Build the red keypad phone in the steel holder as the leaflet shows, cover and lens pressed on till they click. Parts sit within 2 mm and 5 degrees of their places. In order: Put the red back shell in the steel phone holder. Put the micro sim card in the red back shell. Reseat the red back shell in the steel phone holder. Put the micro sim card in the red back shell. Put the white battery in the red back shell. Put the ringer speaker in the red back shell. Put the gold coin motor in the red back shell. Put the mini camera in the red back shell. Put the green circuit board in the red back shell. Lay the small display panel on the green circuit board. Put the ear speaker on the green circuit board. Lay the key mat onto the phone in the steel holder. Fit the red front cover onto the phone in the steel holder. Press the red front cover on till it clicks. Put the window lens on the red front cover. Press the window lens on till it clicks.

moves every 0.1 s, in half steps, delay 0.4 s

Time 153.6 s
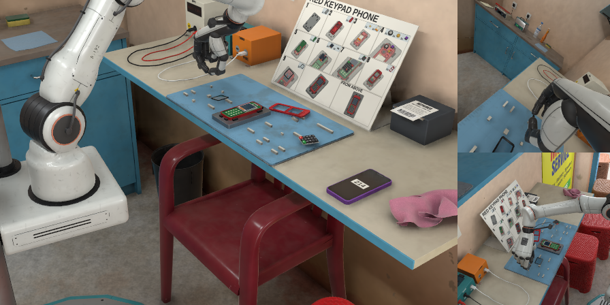C529 R487684688497600497435500576000t525551655i526581657m509562600r486558589l470556580e440591602

R563500416498508500500
R562500419498508498500
R560506421498508498500
R555514428498506500500
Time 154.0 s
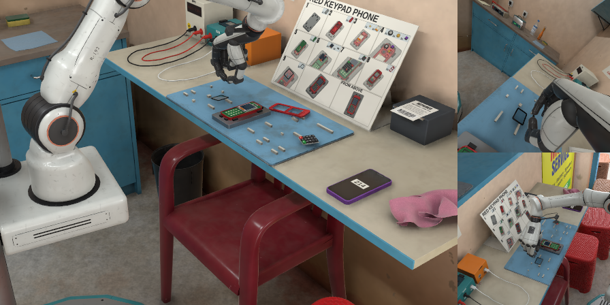C529 R501684670496600497440500580000t525551655i526581657m509562600r486558589l470556580e444590595

R539524448498504500500
R516530477
R501524496
R498510500
